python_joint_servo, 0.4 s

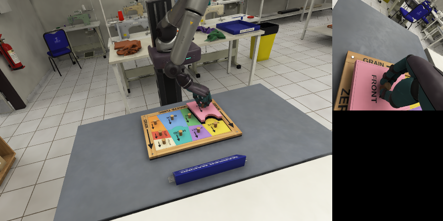R joints -24 54 -37 124 -76 -67 20, 408 70 902, 3 7 -100, 40 91 7, 6, tips 15 36 124, 24 56 125, 7 58 125, -10 43 57, -22 42 52. Torso joints 783. Base. Camera 1116 -212 1431, -80 11 -59, 22 97 -12
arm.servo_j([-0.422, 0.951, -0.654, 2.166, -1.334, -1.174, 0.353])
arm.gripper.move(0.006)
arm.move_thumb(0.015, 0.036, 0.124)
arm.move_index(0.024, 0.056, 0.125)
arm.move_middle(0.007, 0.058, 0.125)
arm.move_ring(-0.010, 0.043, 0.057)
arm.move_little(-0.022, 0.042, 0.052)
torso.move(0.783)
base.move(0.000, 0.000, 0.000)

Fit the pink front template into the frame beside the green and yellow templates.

arm.servo_j([-0.427, 0.986, -0.653, 2.147, -1.319, -1.176, 0.363])
arm.gripper.move(0.000)
arm.move_thumb(0.015, 0.042, 0.122)
arm.move_index(0.023, 0.053, 0.124)
arm.move_middle(0.007, 0.054, 0.123)
